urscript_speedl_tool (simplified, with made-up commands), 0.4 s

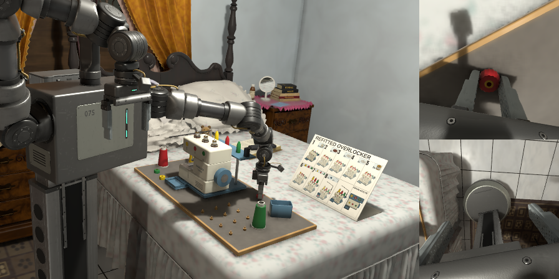R -189 307 997, 0 100 0, -63 0 -78, 110. L 290 809 1737, 0 100 0, -10 0 -99, 29. Base. Camera 1529, 2 30 95, 100 -7 0

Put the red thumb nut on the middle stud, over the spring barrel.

right: speedl(in_tool([0.000, 0.000, 0.000, 0.00, 0.00, 0.00]), a=5)
right: rq_move(0)
left: speedl(in_tool([0.001, 0.000, -0.177, -0.01, -0.01, 0.00]), a=5)
left: rq_move(255)
set_base([0.000, 0.000, 0.000])
